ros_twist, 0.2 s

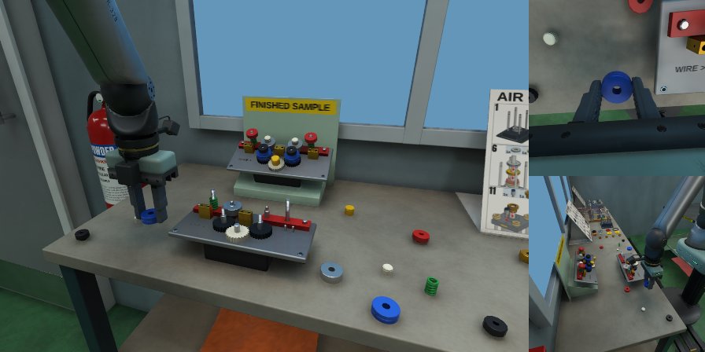R 481 214 68, 0 1 -100, 0 -100 -1, 36. Base. Camera 92 -137 345, 87 29 -39, 31 -95 -1

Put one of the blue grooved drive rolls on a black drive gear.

twist: {linear: {x: 0.037, y: -0.221, z: 0.098}, angular: {x: 0.00, y: 0.00, z: 0.00}}
gripper: {position: 0.032}
cmd_vel: {linear: {x: 0.000, y: 0.000}, angular: {z: 0.00}}
